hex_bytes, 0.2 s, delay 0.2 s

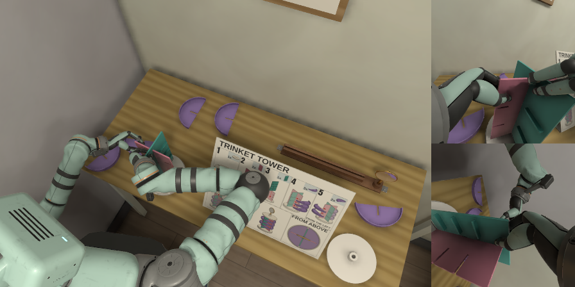R -288 995 469, 26 75 61, -90 -4 44, 0, tips 12 33 105, 20 44 106, 3 44 104. L -324 1028 512, 77 57 -29, -41 8 -91, 0, tips 13 -35 104, 20 -46 105, 4 -46 105. Base. Camera 1222, -6 89 45, 100 6 0

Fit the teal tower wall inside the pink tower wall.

82A7FA829800800800FFF800800800800800800800800800800800800800800800FFF800800800800800800800800800800800800
